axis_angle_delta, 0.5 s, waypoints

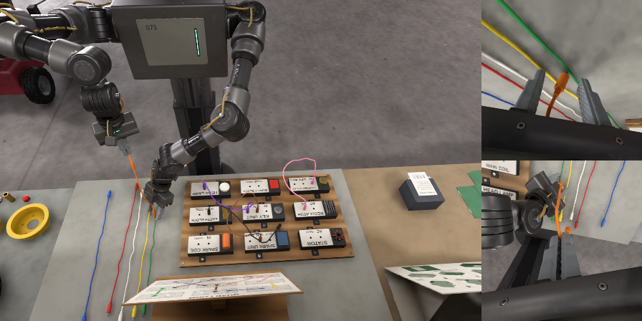R 469 -145 348, 0 0 -100, 43 -90 0, 2. L 514 -129 26, 35 -34 -88, 70 72 0, 44. Base. Camera 1060 174 1032, -61 3 -79, 5 100 0

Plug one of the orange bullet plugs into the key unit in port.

right position: 0.0 0.0 0.0; gripper: 0.0
left position: 0.0 0.0 0.1; rotation: -0.60 -0.62 0.50 0.1; gripper: 0.0
base: 0.0 0.0 0.0
